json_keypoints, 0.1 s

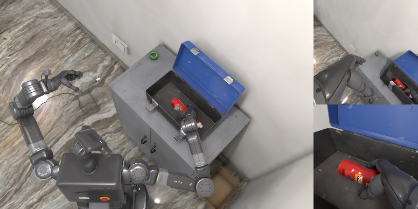R 426 -460 32, 30 37 -88, 73 -68 -3, 69, tips 15 5 124, 21 89 126, 4 88 125, -12 89 122, -27 90 109. L 434 54 341, 0 -83 -55, -96 -16 25, 96, tips 15 12 123, 21 -106 124, 4 -106 125, -13 -107 122, -28 -104 102. Camera -178 -299 1465, 41 -1 -91, 1 -100 1
{"right": {"points": [389.8, -504.5, 137.2, 393.5, -430.1, 33.2, 458.4, -490.4, 30.1], "thumb": [14.9, 5.0, 124.0], "index": [20.8, 88.8, 125.5], "middle": [3.6, 88.4, 125.3], "ring": [-12.4, 89.2, 121.5], "little": [-27.5, 90.4, 108.8]}, "left": {"points": [434.4, 154.2, 407.6, 378.7, 44.9, 355.4, 489.6, 63.8, 326.8], "thumb": [15.0, 12.0, 123.1], "index": [21.1, -105.6, 124.2], "middle": [4.0, -106.2, 125.3], "ring": [-12.6, -106.9, 121.5], "little": [-28.1, -104.4, 102.2]}}

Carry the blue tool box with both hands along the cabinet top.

{"right": {"points": [389.3, -505.4, 143.7, 393.0, -430.9, 39.7, 457.9, -491.4, 36.6], "thumb": [15.0, 5.0, 124.0], "index": [20.8, 88.6, 125.5], "middle": [3.6, 89.0, 125.5], "ring": [-12.5, 89.4, 121.5], "little": [-26.9, 90.8, 108.5]}, "left": {"points": [435.5, 150.2, 405.7, 379.9, 40.9, 353.5, 490.7, 59.7, 324.9], "thumb": [15.0, 7.0, 124.1], "index": [21.1, -100.6, 125.2], "middle": [4.0, -100.2, 125.3], "ring": [-12.6, -100.9, 121.5], "little": [-28.1, -100.4, 104.2]}}
